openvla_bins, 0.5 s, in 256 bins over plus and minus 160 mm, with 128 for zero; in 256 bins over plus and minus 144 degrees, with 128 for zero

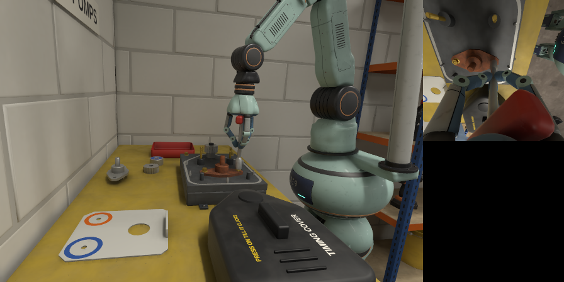R 88 8 733, -5 98 21, 95 11 -28, 6, tips 0 -11 145, 10 5 146, -10 5 146. Base. Camera 1161, 5 -98 -21

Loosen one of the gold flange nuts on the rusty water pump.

128 119 126 128 119 126 9 128 128 128 128 128 128 128 128 128 128 128 128
